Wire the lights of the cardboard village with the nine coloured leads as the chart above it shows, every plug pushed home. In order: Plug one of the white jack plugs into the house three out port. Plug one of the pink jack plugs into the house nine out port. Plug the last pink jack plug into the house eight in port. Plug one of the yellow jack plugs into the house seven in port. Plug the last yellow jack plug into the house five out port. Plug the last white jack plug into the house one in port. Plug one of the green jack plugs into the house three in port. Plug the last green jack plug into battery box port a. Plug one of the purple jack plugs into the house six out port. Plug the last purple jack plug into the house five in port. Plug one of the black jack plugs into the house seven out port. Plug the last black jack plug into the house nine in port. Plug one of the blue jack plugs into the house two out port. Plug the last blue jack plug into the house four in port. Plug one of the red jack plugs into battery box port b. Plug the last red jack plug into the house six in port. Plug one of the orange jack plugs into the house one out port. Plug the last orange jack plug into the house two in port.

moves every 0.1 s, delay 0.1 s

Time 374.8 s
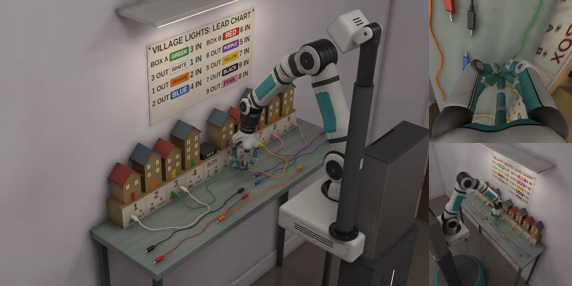C530 R528831772488599495485503599017t500484646i516495646m509513646r491515647l484493647e583697720

R492488486503469500500
R492491488503469499500
R493495490502470499500r498488495l507511495
R493497491502470500500r498487495
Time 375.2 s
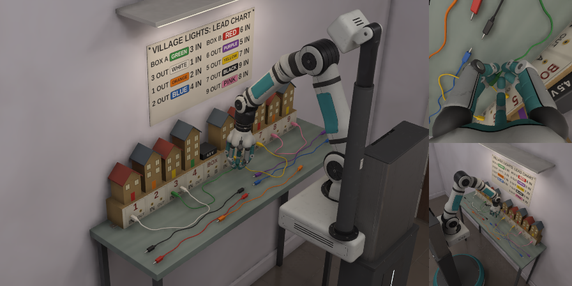C530 R524826767491599494445500583017t500484646i516495646m509513646r491515647l484493647e583696716

R493498491502469500500
R493498491502469499500l507512494
R493500492502470499500r497486495
R492501492502470500500
